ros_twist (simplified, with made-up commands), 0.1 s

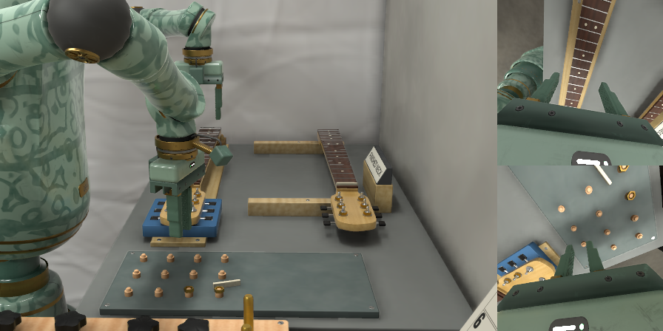R 360 -185 64, 0 1 -100, -30 -95 -1, 24. L 343 314 141, 0 0 -100, 100 0 0, 75. Base. Camera 502 -1183 469, -3 96 -29, 100 3 -1

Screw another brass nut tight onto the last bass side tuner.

right_twist: {linear: {x: 0.054, y: -0.220, z: -0.036}, angular: {x: 0.03, y: 0.03, z: 0.58}}
right_gripper: {position: 0.024}
left_twist: {linear: {x: 0.000, y: 0.000, z: 0.000}, angular: {x: 0.00, y: 0.00, z: 0.00}}
left_gripper: {position: 0.075}
cmd_vel: {linear: {x: 0.000, y: 0.000}, angular: {z: 0.00}}
